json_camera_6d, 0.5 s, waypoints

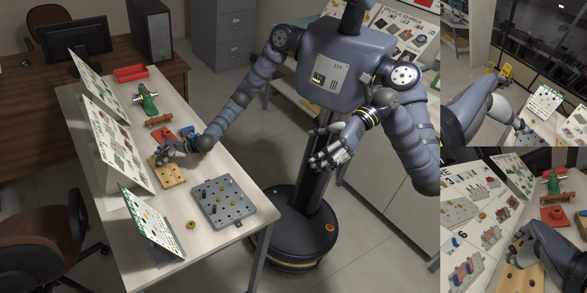R -259 52 1313, -72 69 8, -50 -60 63, 16, tips 15 25 124, 15 69 126, 6 43 74, -10 41 66, -22 39 59. L 245 0 833, -83 31 46, 16 -66 74, 96, tips 15 12 123, 21 -106 124, 4 -106 125, -13 -107 122, -28 -104 102. Camera 995, 3 -73 -68
{"right": {"position": [-0.259, 0.052, 1.313], "rotation": [-0.479, -0.411, -0.776, -0.501, -0.598, 0.626], "gripper": 0.016, "thumb": [0.015, 0.025, 0.124], "index": [0.015, 0.069, 0.126], "middle": [0.006, 0.043, 0.074], "ring": [-0.010, 0.041, 0.066], "little": [-0.022, 0.039, 0.059]}, "left": {"position": [0.245, 0.000, 0.833], "rotation": [-0.528, -0.689, -0.497, 0.162, -0.656, 0.737], "gripper": 0.096, "thumb": [0.015, 0.012, 0.123], "index": [0.021, -0.106, 0.124], "middle": [0.004, -0.106, 0.125], "ring": [-0.013, -0.107, 0.122], "little": [-0.028, -0.104, 0.102]}}

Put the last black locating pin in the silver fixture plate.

{"right": {"position": [-0.258, 0.055, 1.316], "rotation": [-0.480, -0.410, -0.776, -0.501, -0.598, 0.626], "gripper": 0.008, "thumb": [0.015, 0.030, 0.124], "index": [0.015, 0.063, 0.126], "middle": [0.006, 0.043, 0.074], "ring": [-0.010, 0.040, 0.065], "little": [-0.021, 0.039, 0.059]}, "left": {"position": [0.245, 0.000, 0.833], "rotation": [-0.528, -0.688, -0.497, 0.162, -0.656, 0.737], "gripper": 0.096, "thumb": [0.015, 0.012, 0.123], "index": [0.021, -0.106, 0.124], "middle": [0.004, -0.106, 0.125], "ring": [-0.013, -0.107, 0.122], "little": [-0.028, -0.104, 0.102]}}
